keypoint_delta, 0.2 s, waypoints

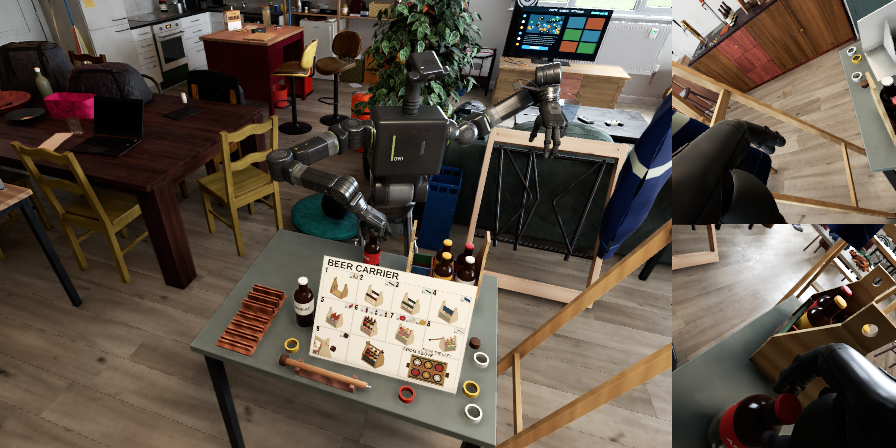R 139 831 1074, 0 100 0, 100 0 -7, 37, tips 15 20 124, 24 73 126, 6 73 125, -10 40 66, -21 39 60. L 668 533 1180, 0 100 0, -6 0 100, 96, tips 15 12 123, 24 -105 124, 6 -106 125, -10 -40 66, -21 -39 60. Base. Camera 993, 1 59 81, 100 -1 0

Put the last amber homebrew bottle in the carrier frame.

R500500500507499500494499501t500504500i500495500m500496500r500500499l500500500 L500500500t500500500i499500500r500500500l500499499 B500500500
